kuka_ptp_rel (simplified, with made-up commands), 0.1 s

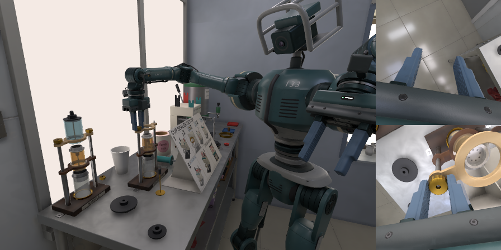R joints 111 47 -111 76 -75 88 87, 540 -331 280, 0 -1 -100, -88 -48 0, 27. L joints 82 82 -55 130 -100 87 47, 420 333 366, 58 0 -81, 1 -100 0, 48. Torso joints 493. Base. Camera 771 497 508, -48 -84 -26, -87 49 0

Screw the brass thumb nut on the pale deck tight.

R: PTP_REL {A1 0.24, A2 -0.10, A3 -0.39, A4 0.07, A5 0.08, A6 -0.14, A7 11.61}
R: GRIP(20.7)
